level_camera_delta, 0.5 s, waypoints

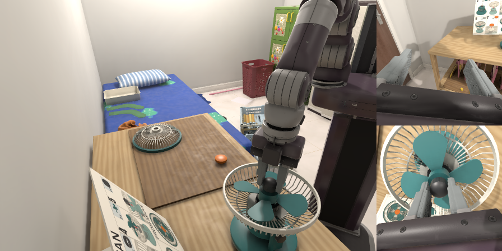R 170 373 400, -2 100 0, 83 2 -56, 31. L 702 383 363, -67 7 -74, -69 30 66, 94. Base. Camera 564, -3 48 88, 100 5 0

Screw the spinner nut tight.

R501502500497623499469 L500500500 B500500500
